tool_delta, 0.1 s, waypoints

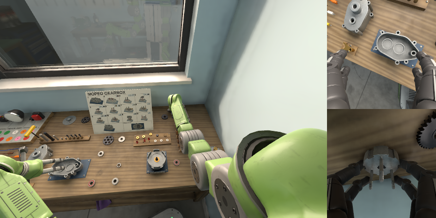R 100 745 703, 11 87 48, -97 0 23, 57, tips 18 -36 146, 18 37 146, -18 31 146, -18 -31 146. L -554 605 196, -29 91 30, 89 15 43, 126, tips 18 74 147, 18 -74 147, -18 -74 147, -18 74 147. Base. Camera 770, 0 72 70, 100 0 0

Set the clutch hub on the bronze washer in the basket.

R499500500500500499482t500528493i500462488m500470490r500531490 L500500500 B500500500
